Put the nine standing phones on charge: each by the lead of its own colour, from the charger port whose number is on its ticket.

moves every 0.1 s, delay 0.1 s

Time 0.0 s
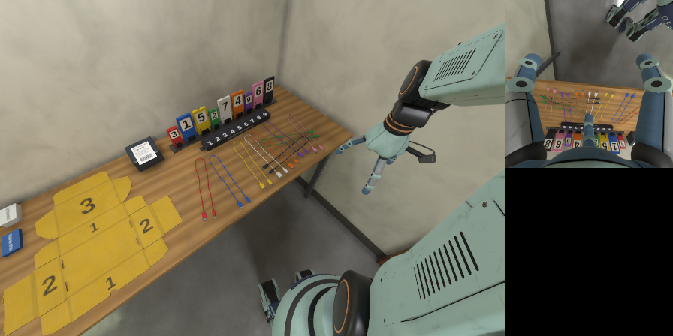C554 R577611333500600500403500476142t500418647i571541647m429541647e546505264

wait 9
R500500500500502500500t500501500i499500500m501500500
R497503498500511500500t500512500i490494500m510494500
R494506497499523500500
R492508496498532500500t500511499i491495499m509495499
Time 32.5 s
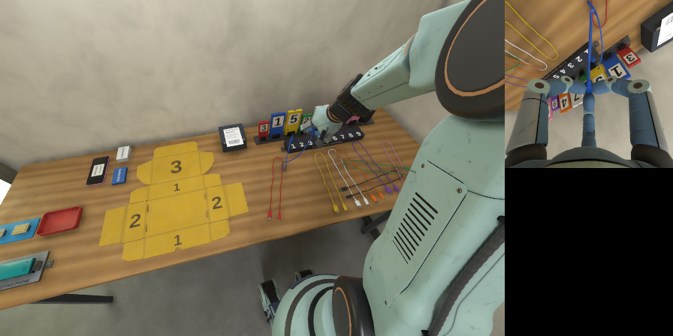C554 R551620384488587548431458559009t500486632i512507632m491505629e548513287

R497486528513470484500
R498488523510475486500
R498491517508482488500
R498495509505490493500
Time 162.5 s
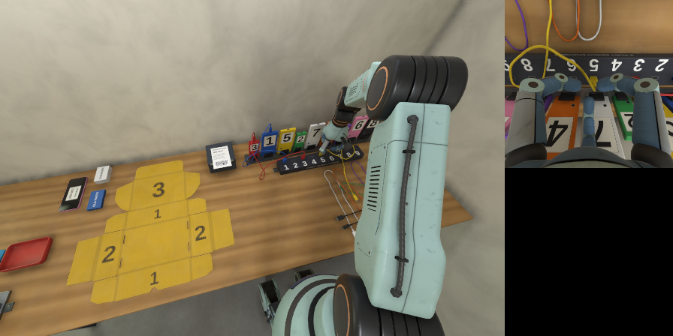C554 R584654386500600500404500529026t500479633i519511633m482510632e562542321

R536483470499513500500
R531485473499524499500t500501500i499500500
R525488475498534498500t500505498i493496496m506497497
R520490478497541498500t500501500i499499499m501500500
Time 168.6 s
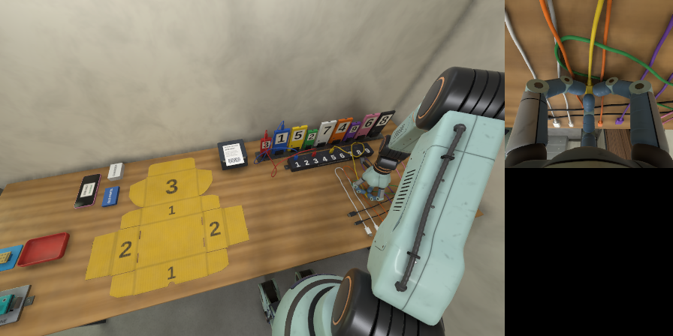C554 R616679346504599484596491475010t500486630i510510629m489506630e583547318

Rt500501501
hold
Rt500503499m501500500
hold
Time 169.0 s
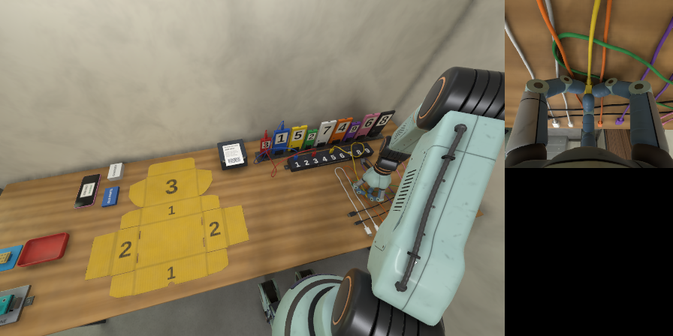C554 R617680346505599483596491475010t500485632i509509629m490505629e583548317

Ri500496501
Ri499496501
Rt500504498m501500501
R500502499
Ri499496501
Rt500501498i502498502m497502502
Rt500494500i508502503m491505503
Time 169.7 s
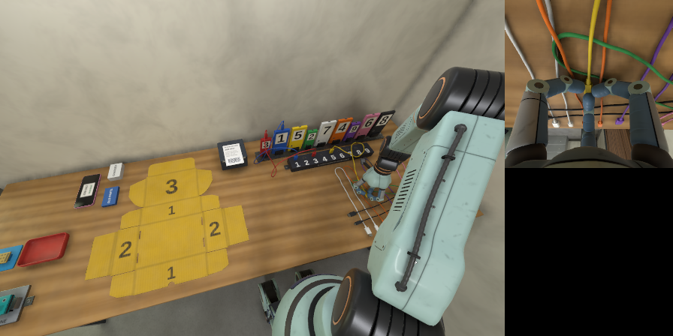C554 R617680346505599483596491475008t500485633i509508629m491505629e583548317

R499502499t500490501i513504503m487508503
Rt500490500i514505503m487508503
Rt500491500i511505503m488507504
Ri508504502
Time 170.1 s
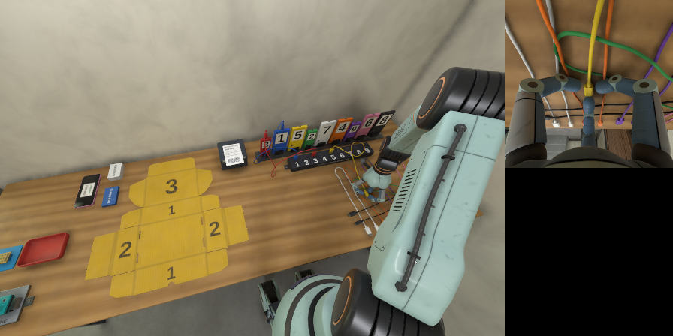C554 R616680346504598483596491475030t500477632i519511631m480512631e583548317

Rt500495500i507503502m499501501
Rt500491502i503501501
Rt500496502i497498500m505497498
Rt500500501i494496498m506496497
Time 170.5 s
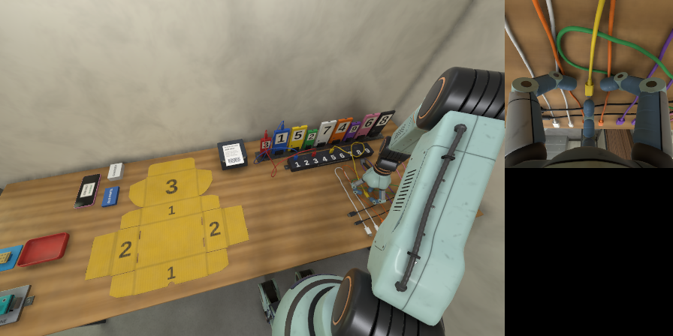C554 R616680346504599483596491475039t500470632i523513632m477514633e583547317

Rt500502500
R500501500500500500500t500503499i495497498m504497498
Rt500504498i495497499m504497499
R501499500t500504499i496498500
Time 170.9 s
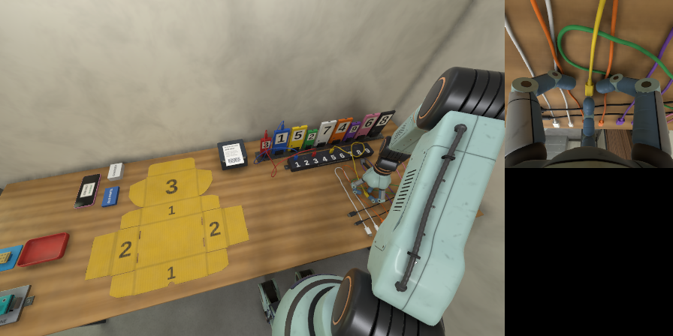C554 R616680346504599484597492475029t500472632i517510630m483510630e583547317

R501495500t500502500i499499501m501499501
R500492500t500501501i500500502
Ri508505503m493505503
R500498500t500500501
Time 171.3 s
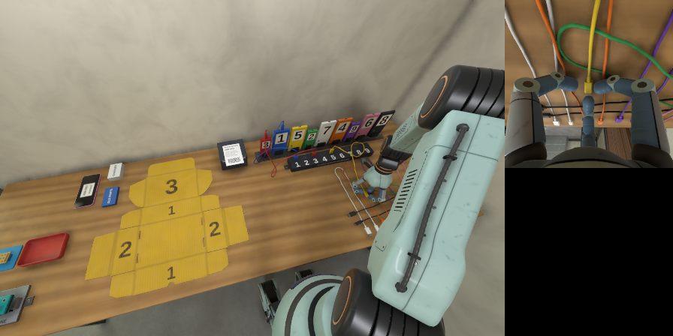C554 R616678346504599483596492475024t500474632i515508631m484508631e583546317

hold
hold
R500500501500501500500t500507500i496497500m504497500
Rm504497500
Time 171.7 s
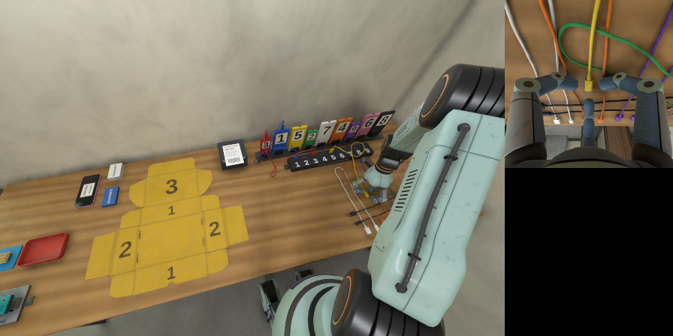C554 R616677346504599483596492475034t500474632i522513633m478513633e583546316

R500501501500501500500m504497500
R500502501500502500500t500503500i496498500m504498500
Rt500498500i499500499m501499499
R499502501500501500500t500501499i496498498m504498498
